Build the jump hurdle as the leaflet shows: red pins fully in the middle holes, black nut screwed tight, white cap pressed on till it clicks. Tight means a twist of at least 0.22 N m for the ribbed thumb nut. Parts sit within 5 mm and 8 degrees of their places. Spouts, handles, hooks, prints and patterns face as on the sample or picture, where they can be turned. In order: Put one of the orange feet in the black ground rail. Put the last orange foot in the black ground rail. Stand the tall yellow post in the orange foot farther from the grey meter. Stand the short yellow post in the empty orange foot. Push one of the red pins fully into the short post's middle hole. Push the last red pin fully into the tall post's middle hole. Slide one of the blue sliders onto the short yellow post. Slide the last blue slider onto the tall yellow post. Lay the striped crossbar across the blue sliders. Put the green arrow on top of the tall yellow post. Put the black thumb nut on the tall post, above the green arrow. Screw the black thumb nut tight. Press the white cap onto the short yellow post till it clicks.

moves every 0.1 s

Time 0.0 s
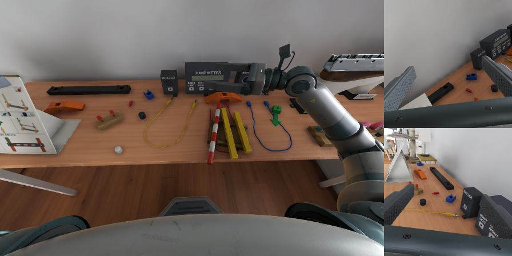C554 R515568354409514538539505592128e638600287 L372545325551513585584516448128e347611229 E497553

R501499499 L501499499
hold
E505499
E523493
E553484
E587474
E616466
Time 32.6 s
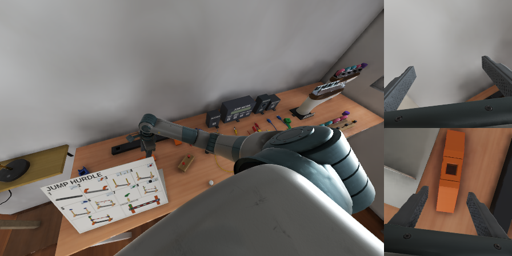C553 R429680328471594484450499587075e529641325 L340545244499513599599516499128e369611150 E466553

Re506482527
Re508473536
Re508469538
Re506466538
Re504464537
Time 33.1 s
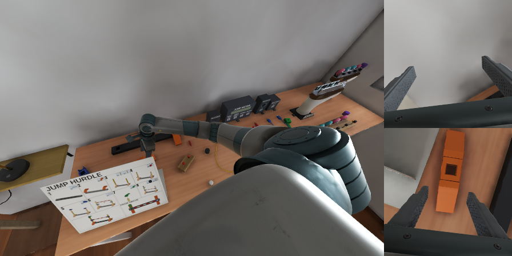C553 R429680328471594484450499587075e533631338 L340545244499513599599516499128e369611150 E466553

Re502463535
Re500462532
Re498461530
Re495460528
Re493459527
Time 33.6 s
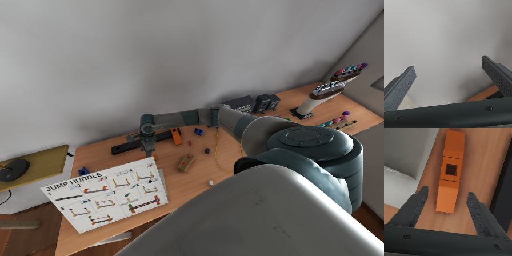C553 R429680327471594484450499587075e533615351 L340545244499513599599516499128e369611150 E466553

Re491458525
Re489458522
Re487457520
Re485456518
Re486463514
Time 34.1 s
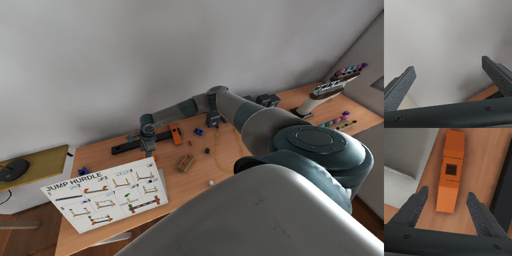C553 R429680327471594484450499587075e529597361 L340545244498513599599516499128e369611150 E466553

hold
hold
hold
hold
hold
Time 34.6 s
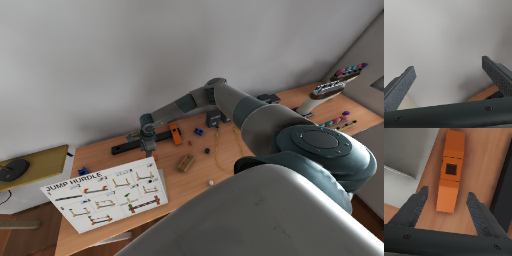C553 R429680328471594484450499587075e527591363 L340545244499513599599516499128e369611150 E466553

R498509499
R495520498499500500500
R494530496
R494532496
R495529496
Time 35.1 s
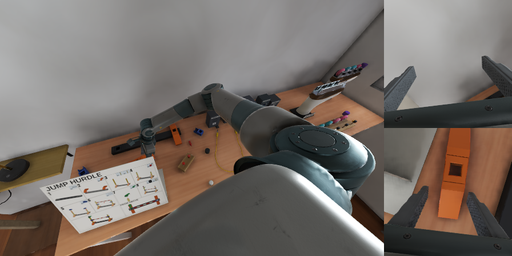C553 R427689327471594483450501587075e524596360 L340545244499513599599516499128e369611150 E466553

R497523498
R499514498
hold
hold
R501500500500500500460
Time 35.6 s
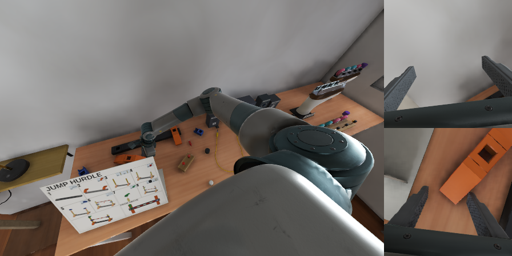C553 R426694326471594483450500587075e523600358 L340545244499513599599516499128e369611150 E466553

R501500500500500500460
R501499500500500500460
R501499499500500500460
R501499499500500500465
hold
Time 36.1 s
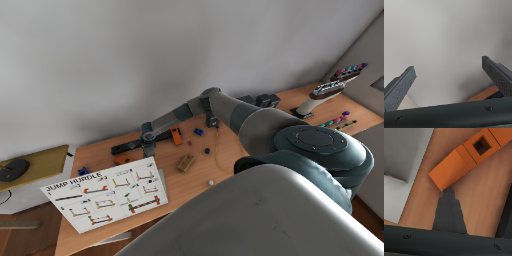C553 R426694326471594483450501587000e522600358 L340545244499513599599516499128e369611150 E466553

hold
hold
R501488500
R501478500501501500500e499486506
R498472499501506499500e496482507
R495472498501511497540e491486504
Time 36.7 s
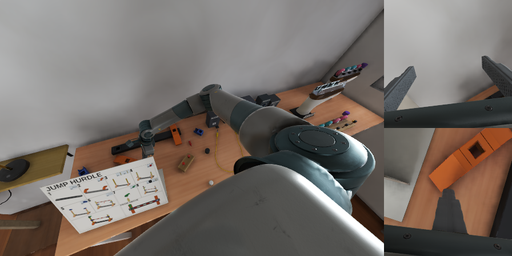C553 R425688326471594484453500588000e522597359 L340545244499513599599516499128e369611150 E466553

R493476496500517496540e487490501
R491479496500521495540e484495498
R491483496500523495535
R491484495501523495500
R490485495501524495500
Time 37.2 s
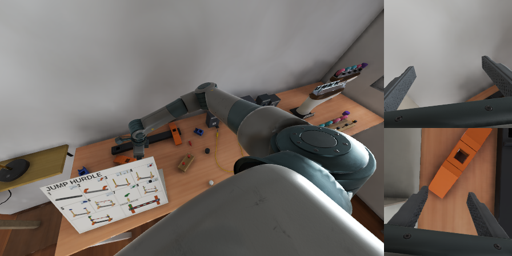C553 R422681325474596492478502598075e517595359 L340545244499513599599516499128e369611150 E466553

R489485495501524496500
R488487494501524497500
R489488494502524497500
R487491493502523497500
R486495493502521498500
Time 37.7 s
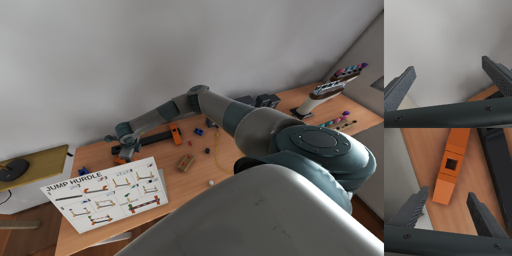C553 R416676322479598503516500599075e508595356 L340545244499513599599516499128e369611150 E466553

R488504495501515499500
R492511497
R497512499
R499507499501501500500
hold
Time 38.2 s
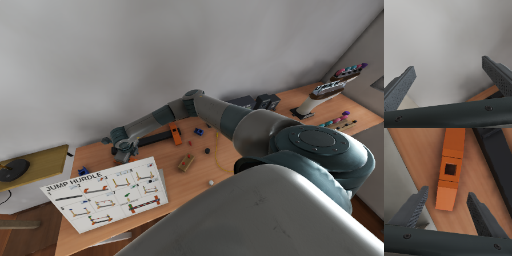C553 R413679321480598506526500597075e503598352 L340545244499513599599516499128e369611150 E466553

hold
R501500500500500500500
hold
R502499500
hold
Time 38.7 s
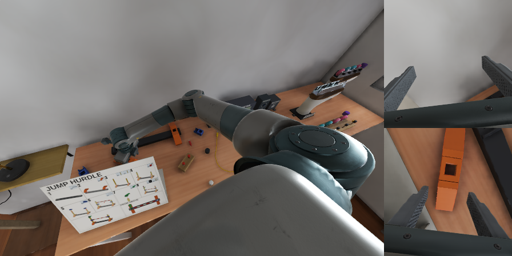C553 R413680321480598506526499597075e503598352 L340545244499513599599516499128e369611150 E466553

R501504500
R499514500
R498525500499500500500
R497533500
R498533501
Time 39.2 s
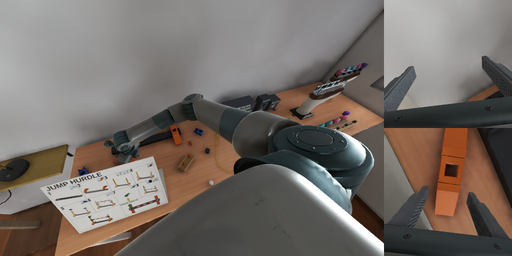C553 R412688321481598505526500597075e502602350 L340545244499513599599516499128e369611150 E466553

R498527500e495512490
R499519500e497507494
hold
hold
hold
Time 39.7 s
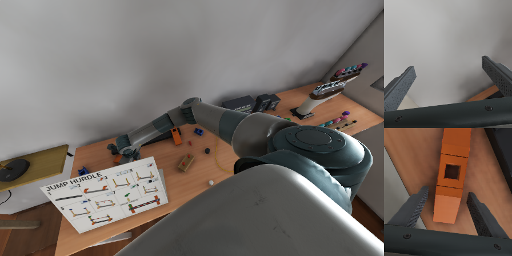C553 R411694322480598505526500597075e501605347 L340545244499513599599516499128e369611150 E466553

R502499500500500500460
R502499500500500500460
R501499500500500500460
R501499500500500501460
R501499499500500501490
R501499499500500500490
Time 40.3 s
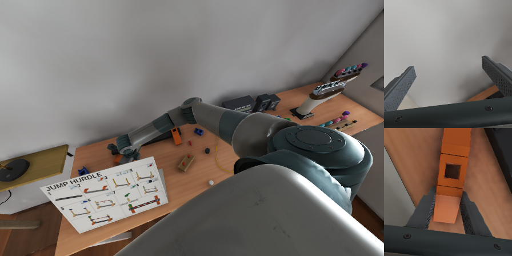C553 R411694322480598505526500597044e502605347 L340545244499513599599516499128e369611150 E466553

R501499500500500500490
R501499500
hold
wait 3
R502490498
R502481496500501500500
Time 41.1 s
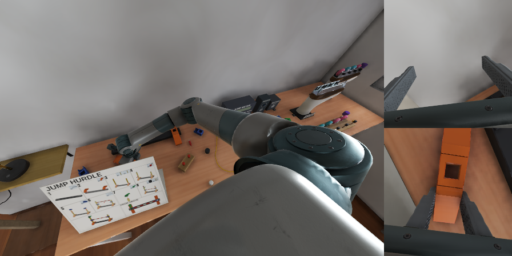C553 R411694321480598505526500597044e502605347 L340545244499513599599516499128e369611150 E466553

R500469496500505500500
R497463497500509500500
R492464500500515500500
R487470503500519499500
R483478508500522499500
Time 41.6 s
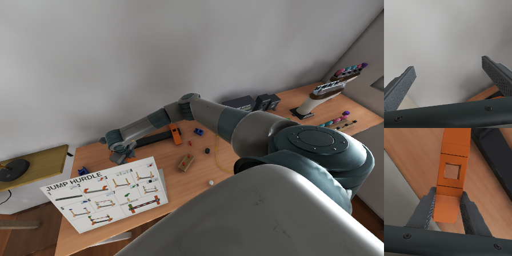C553 R408680321482598508543500590044e499600349 L340545244499513599599516499128e369611150 E466553

R479483510500523499500
R478489512500523499500
R477492512500523500500
R477495514501523500500
R477496514501523501500
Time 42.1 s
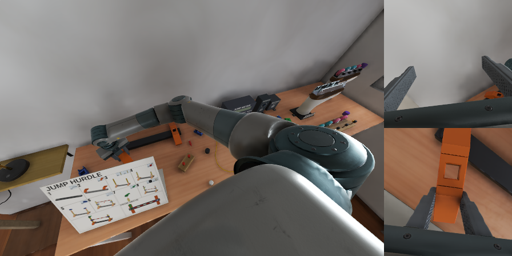C553 R399677326488598513570499571044e489599343 L340545244499513599599516499128e369611150 E466553

R476498514501523501500
R476499514501523501500
R476500515502524501500
R475502515502523502500
R473506516502519502500
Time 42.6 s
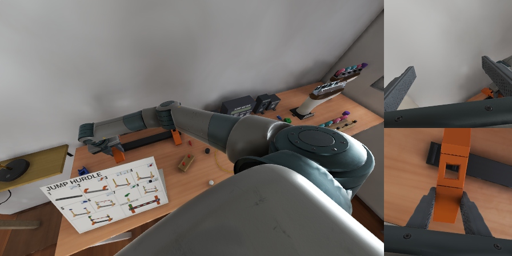C553 R388677333492598518590499544044e478598334 L340545244498513599599516499128e369611150 E466553

R472511516502514502500
R479515512502508501500
R488516507
R496512503
R499506501
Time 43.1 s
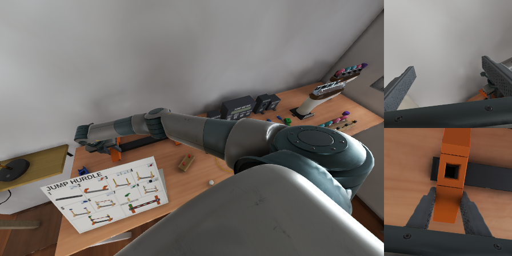C553 R381684337493598520594499535044e469598325 L340545244499513599599516499128e369611150 E466553

R501502501
hold
hold
hold
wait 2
R501501499500501501500
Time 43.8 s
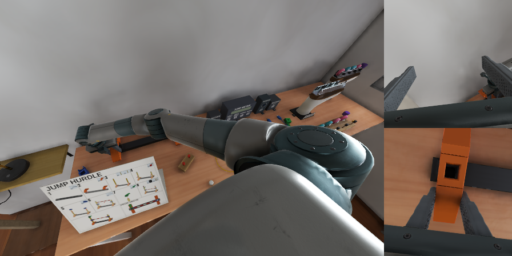C553 R381684337493598520594499535044e469599324 L340545244499513599599516499128e369611150 E466553

R500504500
R500506500
R500507499
R501508499
R502510499
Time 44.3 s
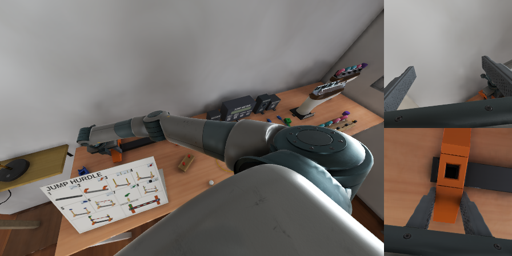C553 R380687337493598520594500534044e468600322 L340545244499513599599516499128e369611150 E466553

R502513499
R501515500
R501515500
R502511499
R502506499
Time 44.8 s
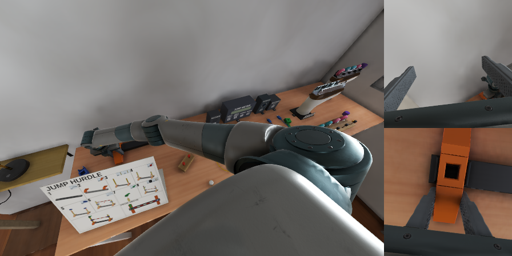C553 R380693337493598520594500534044e467602318 L340545244499513599599516499128e369611150 E466553

hold
hold
R501500499
hold
hold
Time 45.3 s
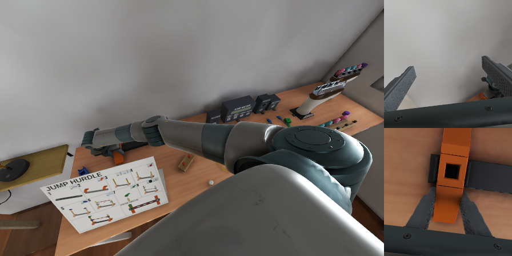C553 R380694337493598520594500534044e467602318 L340545245499513599599516499128e369611150 E466553

R501499499500500500525
hold
hold
hold
hold
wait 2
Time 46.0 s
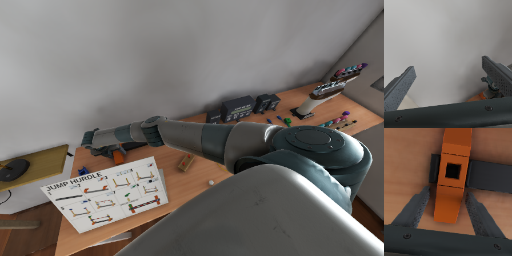C553 R380694337493598520594500534069e466602318 L340545245499513599599516499128e369611150 E466553

hold
R502498500
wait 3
R503487499
R506476499
R519470501
R534472505
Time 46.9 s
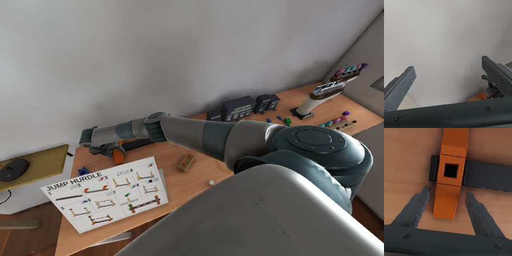C553 R381690337493598520594500534069e470601323 L340545245499513599599516499128e369611150 E466553

R552479510499500500500
R564486513498500499500
R571493514496500499500
R572498514495500498500
R573501514493500497500
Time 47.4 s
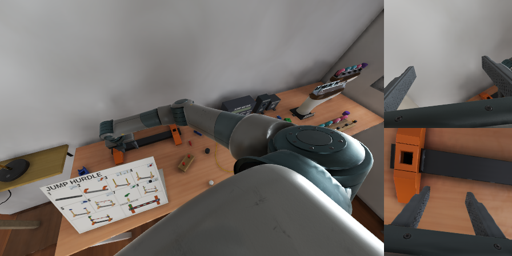C553 R406683342493598517594501534069e494603344 L340545244499513599599516499128e369611150 E466553

R573502514492500497500
R574502514491500496500
R575502512490500496500
R574501511490500496500
R574500509490500496500
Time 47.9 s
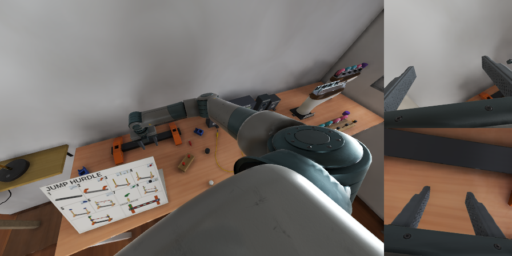C553 R436684347497600505594501534069e521604355 L340545244499513599599516499128e369611150 E466553

R574499508490500496500
R574498507489500495500
R574497506489500495500e561489509
R574496505489500496500e560487507
R574496503490500496500
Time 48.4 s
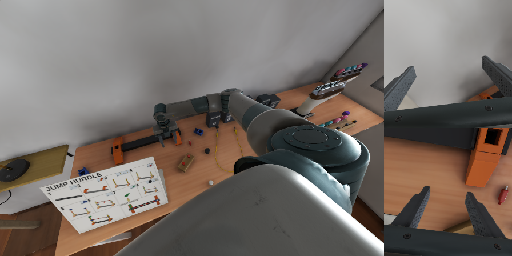C553 R463684350502600492594500534069e548601360 L340545244499513599599516499128e369611150 E466553

R575496503490500496500
R574495502490500496500
R574494503489500496500
R574494503489500496500
R574494503489500496500
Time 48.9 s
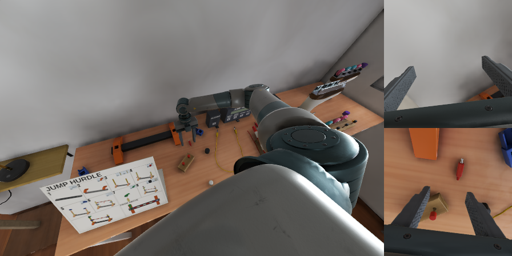C553 R496682351508597476594501534069e573595359 L340545244499513599599516499128e368611150 E466553

R574494502490500496500
R574493502490500496500
R574493502490500496500
R574494502490500496500
R573494503490500496500
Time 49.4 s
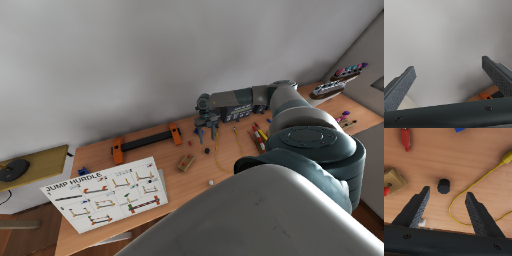C553 R526679352513592463594501534069e594588353 L340545244499513599599516499128e368611150 E466553

R574494503490500496500
R573493503489500496500
R573493503490500496500
R573493502490500495500e525481488
R574493502490500496483
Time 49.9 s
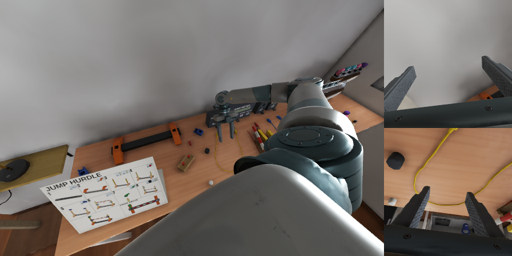C553 R557677353517584449594501534069e608580347 L340545244499513599599516499128e368611150 E466553

R573492503490500496500
R573493503490500496500
R573493502491500496500
R573493503492500496500
R573493503493500497500
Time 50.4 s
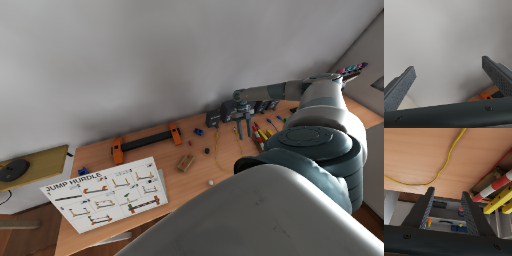C553 R587674355521576438594501533052e616574342 L340545244499513599599516499128e368611150 E466553

R573494503495499497500
R573495503496499498500
R572497503
R569501501498500499500
R562506500
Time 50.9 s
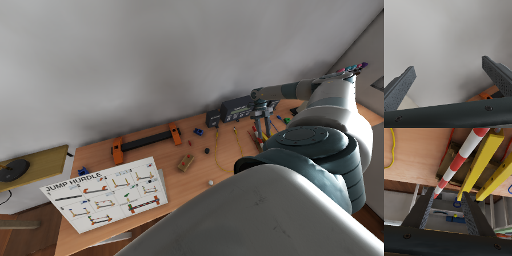C553 R616673356523571434594501533052e620572338 L340545244499513599599516499128e368611150 E466553

R546512496
R528516494
R513513495
R505507497
hold
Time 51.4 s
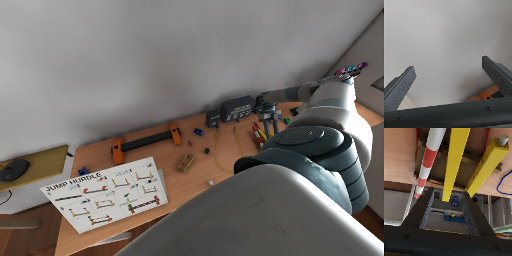C553 R629678355523571433594501533052e621574337 L339545245499513599599516499128e368611150 E466553

hold
hold
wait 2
R499499499
R498499499
hold
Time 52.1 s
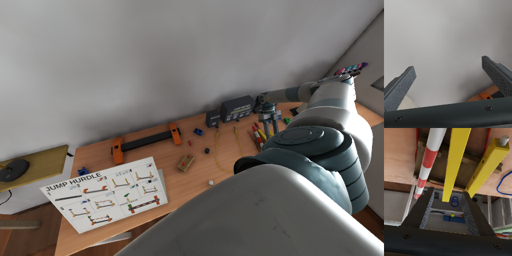C553 R628678355523571433594500533052e621574337 L340545245499513599599516499128e368611150 E466553

hold
hold
R502510496
R504521493
R506530489500499500500
R506533488
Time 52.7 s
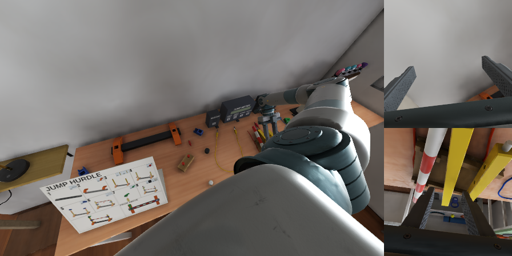C553 R629682354523571433594500533052e619577338 L340545245499513599599516499128e368611150 E466553

R505529489
R504523490
R502514493
hold
hold
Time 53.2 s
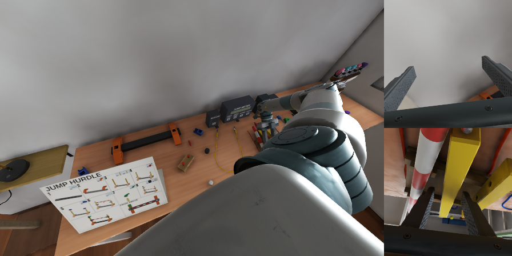C553 R631693350524571433594500534052e617582338 L340545245499513599599516499128e368611150 E466553

R500500499501500499460
R500499500500500499460
R501499500500500500460
R500499500500500500478
R500499499
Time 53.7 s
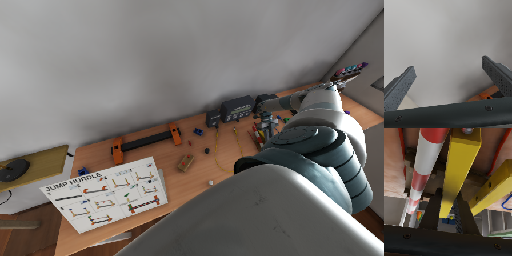C553 R631693350524571433594500534022e617582338 L340545245499513599599516499128e368611150 E466553

hold
hold
R500490499
R498480499
R489470499
